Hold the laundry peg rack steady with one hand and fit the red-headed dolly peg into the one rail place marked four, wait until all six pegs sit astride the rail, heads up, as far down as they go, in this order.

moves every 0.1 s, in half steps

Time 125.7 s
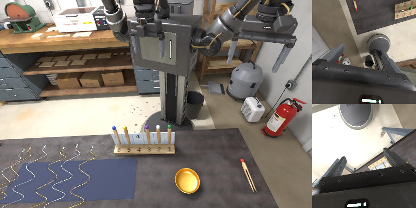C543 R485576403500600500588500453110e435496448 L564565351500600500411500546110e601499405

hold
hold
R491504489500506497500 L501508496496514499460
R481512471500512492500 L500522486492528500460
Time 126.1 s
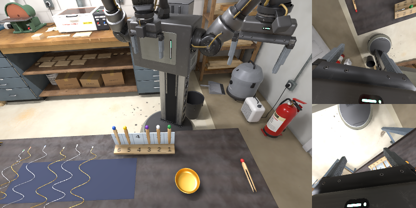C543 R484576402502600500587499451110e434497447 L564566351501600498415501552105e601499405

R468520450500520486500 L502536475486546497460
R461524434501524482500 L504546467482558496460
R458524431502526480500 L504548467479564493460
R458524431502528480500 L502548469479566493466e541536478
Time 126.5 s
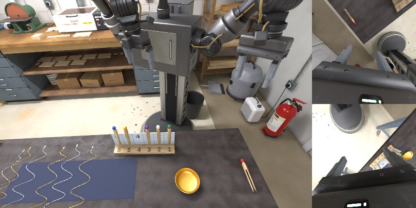C543 R476581388515599500577489437110e423503440 L565576344501599485443512581070e607503402

R459524433504528482500 L504548470479564490500e542542468
R459524433504528482500 L505548469479564488500e536540471
R458526431505526480500 L505548469479562485500
R456526430505526480500 L504550470478562482500
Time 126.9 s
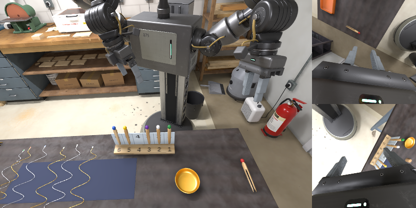C543 R468586374528596500561482423110e414513433 L566586338499596471486529595036e615511397

R456524433508526480500 L501548470478562479500
R456524433508528480500 L502548472478562476500
R459524433508526480500 L502548472480560475500
R461526431510526481500 L504550473478560473500
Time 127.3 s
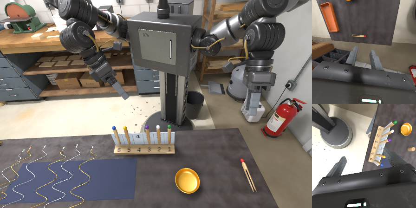C543 R459591360542591499542480411110e408523426 L566597332499590457534540585036e618517392

R462530433511524480500 L501548473478558471500
R464534434511524480500 L502550475478556468500e502524472
R466544437512524481500 L502550475477556466500e502526469
R472552440514524480500 L501550476478556465500e505536466
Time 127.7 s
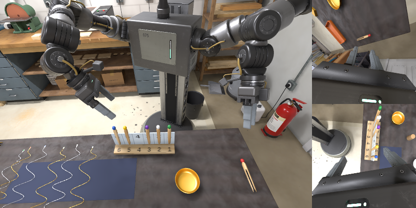C543 R451599346554584499523484404110e407536418 L567607326499583444573539556036e619523385

R481560448514524480500 L501548476478552462500e504540459
R489568456514524480500 L502550477478550462500e501544459
R499574466515522481500 L501548479478550459500e496544458
R507576476515520481500 L498548482478548457500e499548455
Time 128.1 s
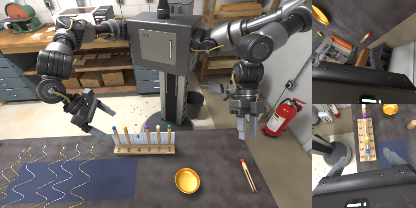C543 R450614338565576499506493400110e407552410 L567618322499574432596520520036e619531377

R511568486514518483500 L500544483481540462500e497548460
R513556493511514488500 L500536486484532468500
R510540498506508494500 L500528492490520479500
R507524501 L500520494494510489500
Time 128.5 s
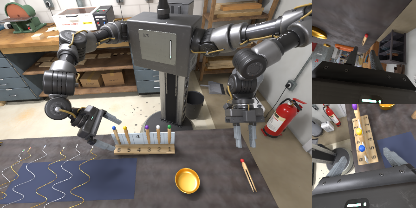C543 R452625336570571498497500400110e407564408 L567625319499567426600501499036e618539370

L501512499
R501504501 L500506500
L500502500
hold
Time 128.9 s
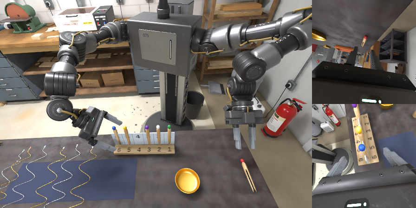C543 R452626337570571498497500400110e406565408 L567626318499567426600500498036e618541369

hold
hold
R506516497501500499500 L500514492
R510532496 L498532484
R515548495501498499500 L498546479501502501500
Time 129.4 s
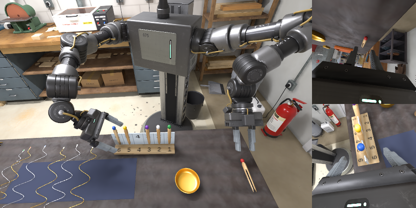C543 R453629336571571498497500400110e407567407 L567629317499567426600500498036e618544367

R514548494 L500548477
R514540497 L500538483
R510530498 L498528490
R504520501 L499518496
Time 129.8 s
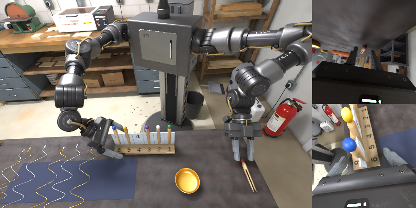C543 R456637335571570499498501400110e410573405 L567637313498567426600500498036e620552365

R501512501 L500512497
R501506501
L500502500
hold
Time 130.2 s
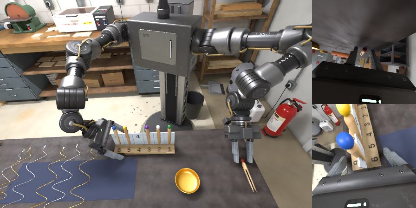C543 R456639335571570499498500400110e410574405 L567639313498567426600500497036e621554365

hold
R500500500500500500460 L500500500500500500464
R500500500500500500460
R500500500500500500460
R500500500500500500460
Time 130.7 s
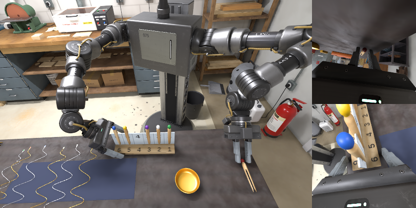C543 R456639335571570499498500400093e410574405 L567639313498567426600501497018e621554365

R500500500500500500460
R499500501500500500460
R500500500500500500490
R500500500500500500490
R500500500500500500490 L499492501
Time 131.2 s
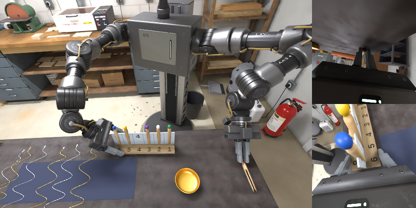C543 R456639335571570499498500400079e410574405 L567639313498567426600501497011e621554365

L496478504
L490458504500498503500
L485440505502494510500
L479424507505488521500
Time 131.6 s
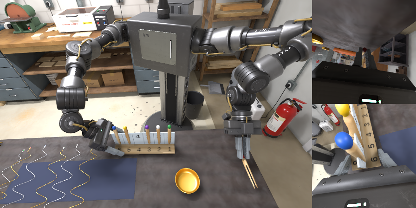C543 R456639335571570499498500400079e410574405 L565631313497567426600504499011e619547367

L473408508508482532500
L470400508511480538500
L469396506513478541500
L463398506513478541500e506454542
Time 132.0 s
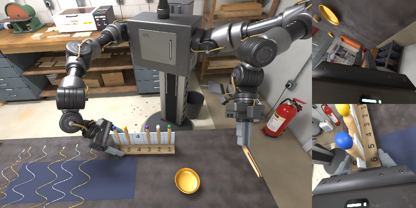C543 R456639335571570499498500400079e410574405 L559612315489570430595529514011e621535376

L452404512515478539500e491450533
L435422518516478538500
L416442527518476539500
L403458531519474541500
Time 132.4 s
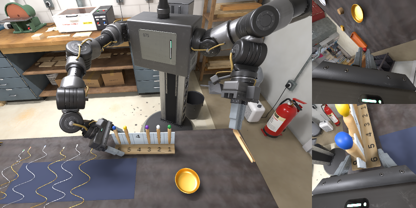C543 R456639335571570499498500400079e410574405 L547595318480573435579551533011e616523380

L397468534522472543500
L397472534523472545500
L396472533526472545500
L393472530528470543500e445478483
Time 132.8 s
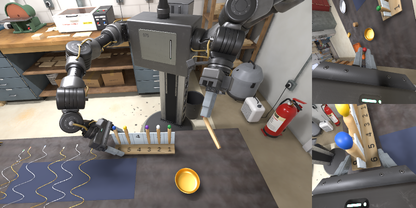C543 R456639335571570499498500400079e410574405 L525589325470576442552564557011e602513380

L394472529530470543500e451496470
L396472527532468545500e456506463
L397470526535466545500e456506465
L401474524536466543500e453512463
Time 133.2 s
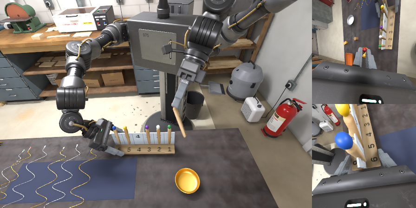C543 R456639335571570499498500400079e410574405 L504583331459577451516559579011e591512373

L403476523537468539500e453510465
L406478520539468538500e451506473
L407482519542468537500e450506477
L414498514543466536500e457528458
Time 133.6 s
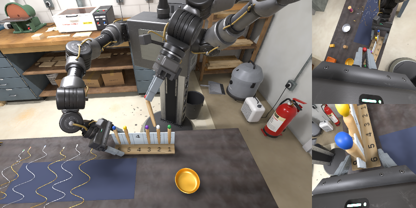C543 R456639335571570499498500400079e410574405 L484578336448576461482534592011e581513367

L425526508544466535500e462548447
L448550499537472528500e477554449
L476562493526482519500
L497556494514490511500
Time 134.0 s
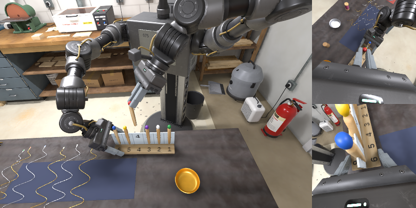C543 R456639335571570499498500400079e410574405 L472587336440575470460504591011e575523358

L503542497
L503524500
L500510500500500500500
L500504500
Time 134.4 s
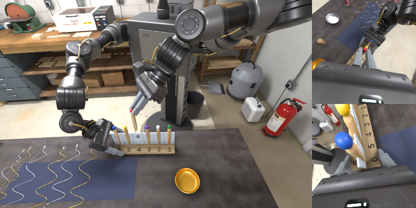C543 R456639335571570499498500400079e410574405 L472593336439574471458501591011e575526355

hold
hold
hold
L501504501
L503508500500498500500
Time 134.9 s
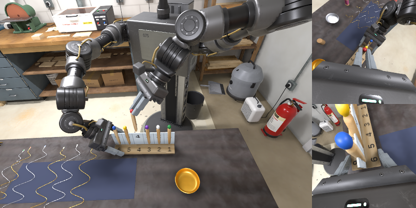C543 R456639335571570499498500400079e410574405 L473593335439574471458501591011e575527355

L501510499
L501506499
L500506500
L500506500
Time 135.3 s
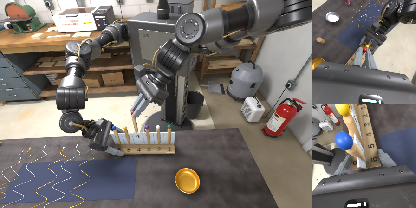C543 R456639335571570499498500400079e410574405 L473595335440574471457501590011e575527355

L500510500
L500510500
L500512500
L500514500
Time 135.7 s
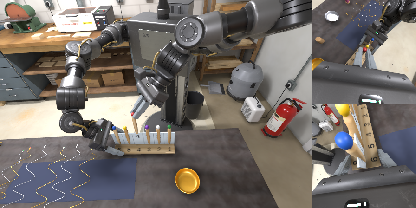C543 R456639335571570499498500400079e410574405 L473597335440574471457501590011e575528354

L500520500
L500526500
L501528501
L501528501
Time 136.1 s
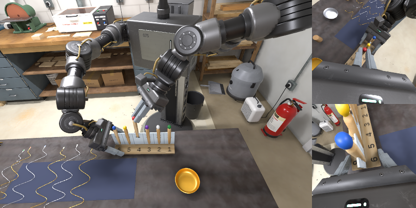C543 R456639335571570499498500400079e410574405 L473602335440574470457501590011e574531352

L500528500
L500528500
L500528500
L500528500e493520487
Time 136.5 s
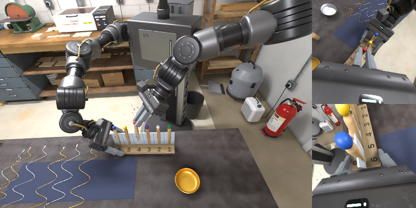C543 R456639335571570499498500400079e410574405 L473608335440574471457501590011e573534350

L499526501e493520487
L499526501e494518489
L500520500e496514493
L501514501e494508497
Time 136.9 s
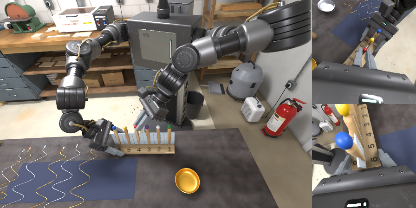C543 R456639335571570499498500400079e410574405 L473613335440574471457501590011e572537348

Le499504499
L501504501
hold
hold
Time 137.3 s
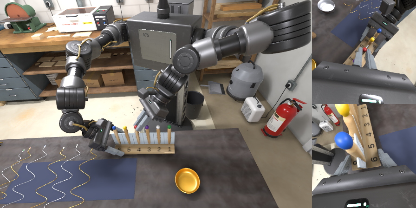C543 R456639335571570499498500400079e410574405 L473614335439574470457501590011e572538348

L500504500500500497517
hold
hold
hold
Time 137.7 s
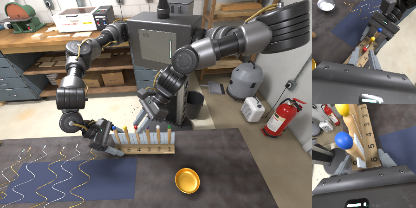C543 R456639335571570499498500400079e410574405 L473614335440574470457501590028e571538348

hold
hold
L506492503
L511478505
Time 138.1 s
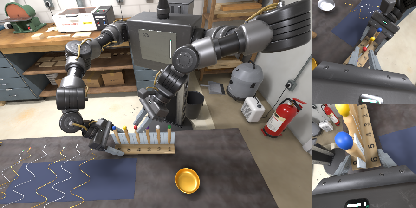C543 R456639335571570499498500400079e410574405 L473613335440574470457501590028e572537348

L520456511
L526432514
L526414514
L520408511e535458536
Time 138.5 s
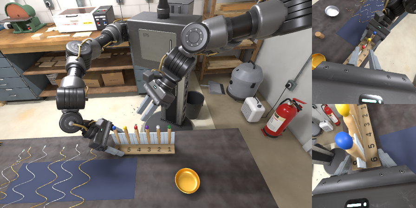C543 R456639335571570499498500400079e410574405 L478598338440574470457501590028e578529354

L513414507
L507428504
L503446503
L501458501
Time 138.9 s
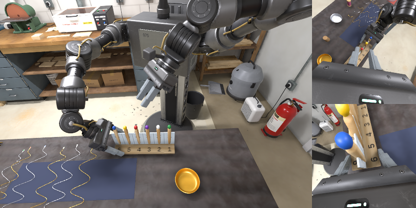C543 R456639335571570499498500400079e410574405 L480584339440574470457501590028e583523360

L501476501
L501488501
hold
hold
hold
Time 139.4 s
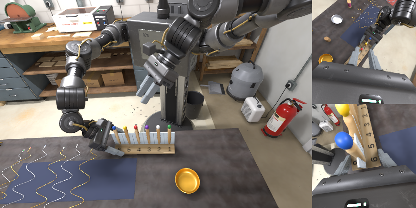C543 R456639335571570499498500400079e410574405 L480582339440574470457501590028e583521361

R500500500500500500531
hold
hold
hold
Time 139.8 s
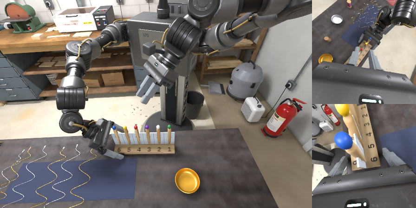C543 R456639336571570499498500400108e410574405 L480582339440574470457501590028e583521361

hold
hold
R493492499
R484476499
